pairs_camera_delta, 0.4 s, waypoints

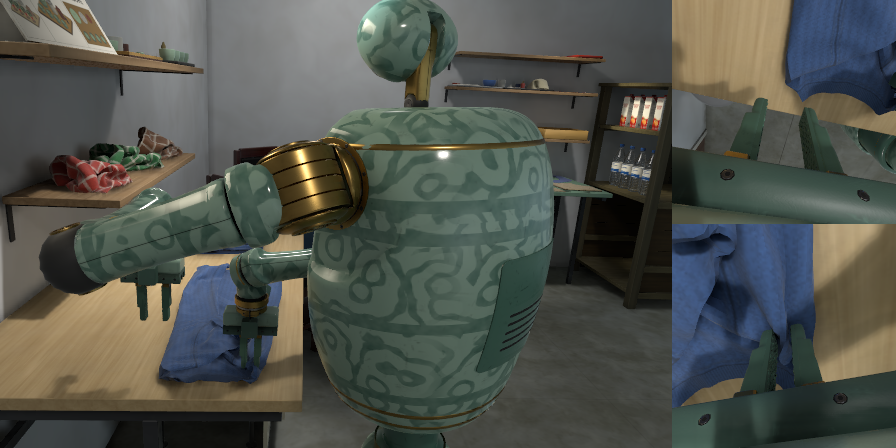R -183 294 1092, -6 97 25, 100 4 7, 15. L -359 177 1013, -5 96 27, 100 4 8, 32. Base. Camera 1397, 5 -96 -26

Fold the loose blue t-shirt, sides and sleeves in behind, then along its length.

R: position x=+0 y=-1 z=+0 rotation rx=+0.2 ry=+0.0 rz=+0.1 grip=-5 | L: position x=-1 y=+0 z=+0 | base forward=+0 left=+0 turn_left=+0.0
